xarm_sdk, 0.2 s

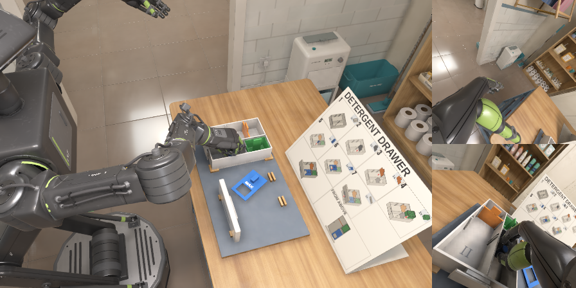R 553 -25 52, 20 -2 -98, 98 1 20, 8, tips 14 35 123, 24 56 125, 6 60 125, -10 43 56, -22 42 51. L 428 431 308, 62 -59 -52, -44 -80 40, 96, tips 15 12 123, 21 -106 124, 4 -106 125, -13 -107 122, -28 -104 102. Base. Camera 348 -645 892, 16 61 -78, 97 -25 0
right.set_servo_cartesian([552.5, -25.5, 52.5, 168.3, 1.1, 90.4])
right.set_gripper_position(69)
right.move_thumb(13.8, 35.3, 123.4)
right.move_index(23.7, 55.9, 125.2)
right.move_middle(5.7, 60.3, 125.3)
right.move_ring(-9.8, 42.9, 56.0)
right.move_little(-21.7, 41.6, 51.3)
left.set_servo_cartesian([428.0, 430.9, 308.0, 142.1, -48.9, 2.0])
left.set_gripper_position(850)
left.move_thumb(15.1, 12.0, 123.1)
left.move_index(21.1, -105.7, 124.2)
left.move_middle(4.0, -106.2, 125.3)
left.move_ring(-12.5, -106.9, 121.6)
left.move_little(-28.1, -104.4, 102.2)
base.move(0.0, 0.0, 0.0)

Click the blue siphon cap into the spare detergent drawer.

right.set_servo_cartesian([553.9, -25.4, 53.7, 168.4, 1.1, 90.4])
right.set_gripper_position(0)
right.move_thumb(16.4, 50.1, 118.6)
right.move_index(21.9, 48.1, 122.3)
right.move_middle(5.7, 51.0, 121.2)
right.move_ring(-9.9, 42.3, 56.2)
right.move_little(-21.1, 41.1, 51.7)
left.set_servo_cartesian([430.3, 430.9, 307.6, 142.2, -48.9, 1.9])
base.move(0.1, 0.0, 0.0)
